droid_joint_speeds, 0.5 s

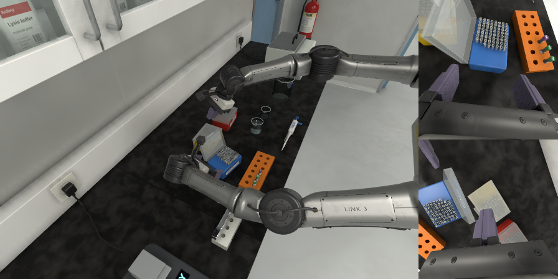R joints 86 -2 -93 42 -96 61 -24, 730 49 184, 36 23 -91, 89 -38 26, 0. L joints 61 21 -43 36 -84 94 -98, 656 214 83, -18 -75 -64, -97 23 0, 94. Torso joints 540. Camera 366 682 764, 37 -61 -70, -87 -49 -2

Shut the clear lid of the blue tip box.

[0.00, 0.00, 0.00, 0.00, 0.00, 0.00, 0.00, 1.00, -0.02, -0.12, -0.04, -0.27, -0.03, -0.09, -0.21, 0.00, 0.000]
